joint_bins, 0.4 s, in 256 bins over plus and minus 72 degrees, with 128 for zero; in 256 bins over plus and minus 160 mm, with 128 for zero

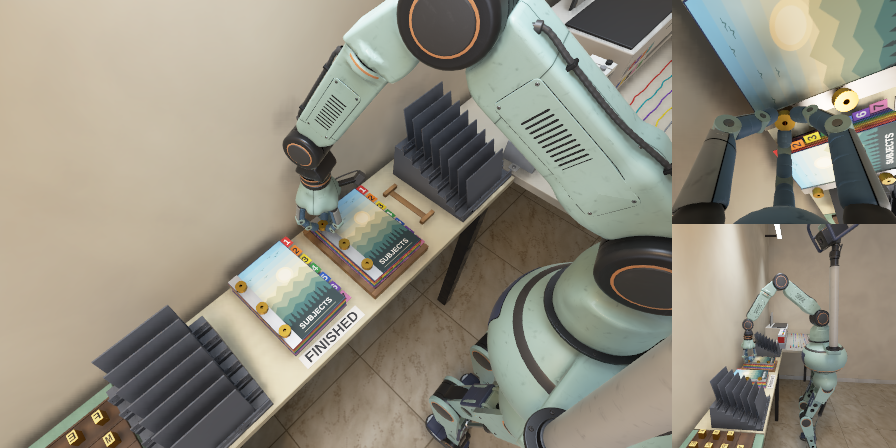R joints -16 42 102 -3 31 -108, 484 139 71, 1 0 -100, -59 81 -1, 18, tips 0 -16 146, 15 8 146, -15 9 146. Torso joints 316. Base. Camera 59 434 803, 45 -35 -82, -68 -73 -6

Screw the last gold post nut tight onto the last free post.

128 128 127 129 129 213 6 128 128 128 128 128 128 128 128 128 128 128 128 128
